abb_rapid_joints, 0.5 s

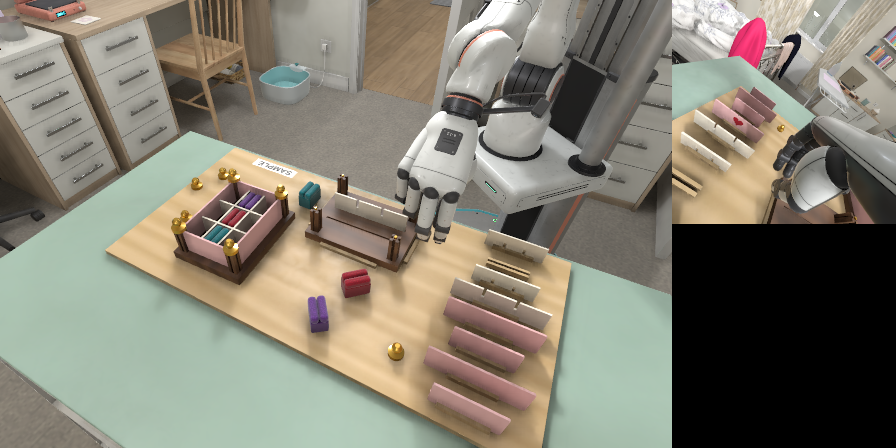R joints -31 -2 120 7 29 -29, 500 315 116, 1 0 -100, 75 67 1, 12, tips 21 50 176, 33 83 178, 8 83 178, -14 57 93, -31 56 85. Torso joints 393. Camera 853 740 632, -25 -67 -70, -94 35 1
MoveAbsJ [-31.0,-1.6,120.0,7.0,29.1,-29.4], vmax, fine, tool0;
g_MoveTo 11.7;
Set_thumb [21.0,50.0,176.1];
Set_index [33.3,83.4,177.9];
Set_middle [8.4,82.5,177.7];
Set_ring [-13.9,57.3,93.4];
Set_little [-30.5,55.6,84.7];
Set_torso [392.7];

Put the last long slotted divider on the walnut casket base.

MoveAbsJ [-45.4,3.2,116.1,-13.2,27.3,2.1], vmax, fine, tool0;
g_MoveTo 11.5;
Set_thumb [21.1,50.0,176.4];
Set_middle [8.4,82.5,177.5];
Set_ring [-13.7,57.4,93.3];
Set_little [-29.7,55.6,83.9];
